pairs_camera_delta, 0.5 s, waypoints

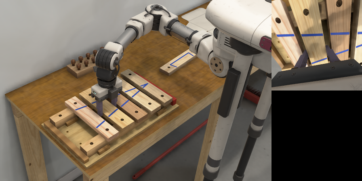R -109 68 1381, -4 78 63, 72 -41 56, 57. Base. Camera 994, 4 -78 -63

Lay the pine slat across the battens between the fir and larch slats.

position x=+0 y=+3 z=+3 rotation rx=+0.0 ry=-0.4 rz=-0.3 grip=+15 | base forward=+0 left=+0 turn_left=+0.0
